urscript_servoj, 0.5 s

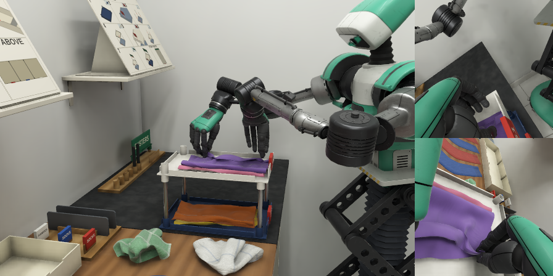R joints 68 33 -57 101 56 -75 10, 545 -44 192, 8 -8 -99, 71 70 0, 0, tips 13 43 125, 19 53 126, 5 49 124, -13 47 122, -28 49 109. L joints 83 42 -73 108 112 -75 -40, 377 22 213, -8 1 -100, 27 96 -1, 32, tips 15 -23 124, 21 -70 125, 4 -70 125, -13 -70 122, -28 -72 109. Torso joints 269. Base. Camera 604 1191 556, -5 -97 -25, -100 5 0
servoj([1.1860, 0.5767, -0.9881, 1.7647, 0.9771, -1.3151, 0.1777]) # right
rq_move(255) # right
set_thumb([0.013, 0.043, 0.125]) # right
set_index([0.019, 0.053, 0.126]) # right
set_middle([0.005, 0.049, 0.124]) # right
set_ring([-0.013, 0.047, 0.122]) # right
set_little([-0.028, 0.049, 0.109]) # right
servoj([1.4512, 0.7311, -1.2766, 1.8924, 1.9479, -1.3058, -0.7056]) # left
rq_move(170) # left
set_thumb([0.015, -0.023, 0.124]) # left
set_index([0.021, -0.070, 0.125]) # left
set_middle([0.004, -0.070, 0.125]) # left
set_ring([-0.013, -0.070, 0.122]) # left
set_little([-0.028, -0.072, 0.109]) # left
set_torso([0.269])
set_base([0.000, 0.000, 0.0000])

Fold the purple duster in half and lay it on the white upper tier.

servoj([1.2180, 0.5591, -0.9753, 1.7455, 0.9967, -1.3434, 0.1712]) # right
set_thumb([0.017, 0.064, 0.116]) # right
set_index([0.019, 0.037, 0.120]) # right
set_middle([0.005, 0.045, 0.122]) # right
rq_move(171) # left
set_index([0.021, -0.071, 0.125]) # left
set_ring([-0.012, -0.070, 0.121]) # left
set_little([-0.028, -0.073, 0.109]) # left
set_base([0.000, 0.000, -0.0003])
